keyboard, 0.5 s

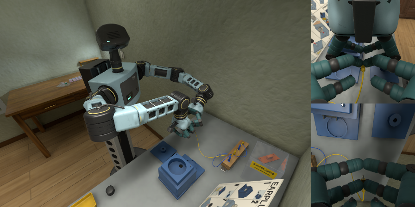R 91 536 511, 9 99 10, -73 0 68, 0, tips 19 -6 108, 19 7 108, -19 8 108, -19 -7 108. L 111 499 533, -59 47 -65, -74 0 67, 22, tips 19 19 109, 19 -19 109, -19 -19 109, -19 19 109. Base. Camera 697, -4 55 83, 100 8 0

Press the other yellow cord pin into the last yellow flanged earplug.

L> a5 f4 s6
